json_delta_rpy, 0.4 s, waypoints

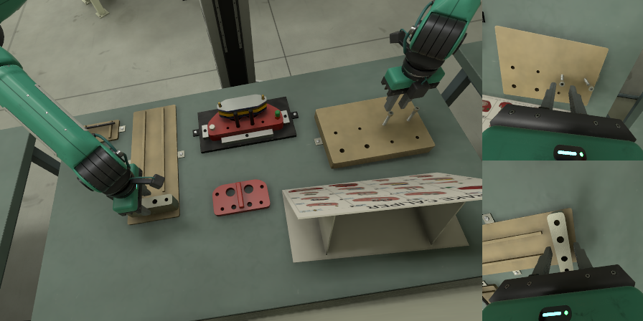R 607 -387 868, 0 0 -100, 99 -12 0, 44. L 562 316 924, 0 0 -100, 12 99 0, 27. Base. Camera 918 -126 1541, -46 2 -89, 25 96 -11

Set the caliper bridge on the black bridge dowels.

{"right": {"position": {"x": -0.4, "y": 0.1, "z": -0.1}, "grip": 0.15}, "left": {"position": {"x": 0.1, "y": -0.1, "z": -0.1}, "rotation": {"roll": -0.1, "pitch": 0.0, "yaw": 0.0}}, "base": {"forward": 0.1, "left": 0.1, "turn_left": 0.0}}
